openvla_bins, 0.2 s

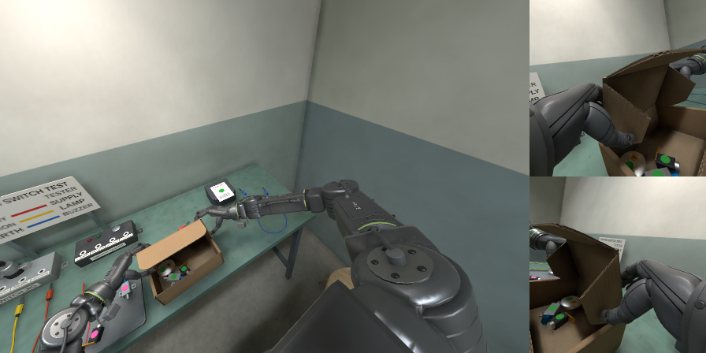R -221 185 642, -63 76 17, -78 -63 -7, 51, tips 13 8 104, 17 71 106, 3 72 105, -11 72 102, -23 74 92. L -356 258 551, 44 17 88, 24 93 -29, 52, tips 13 -7 105, 18 -72 105, 3 -72 105, -11 -72 102, -23 -73 92. Base. Camera 1503, 0 -77 -64

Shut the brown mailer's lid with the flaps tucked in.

129 129 128 132 127 132 161 128 128 128 128 128 128 128 128 128 128 128 128 128 128 128 128 129 128 130 127 129 163 128 128 128 128 128 128 128 128 128 128 128 128 128 128 128 128 128 128
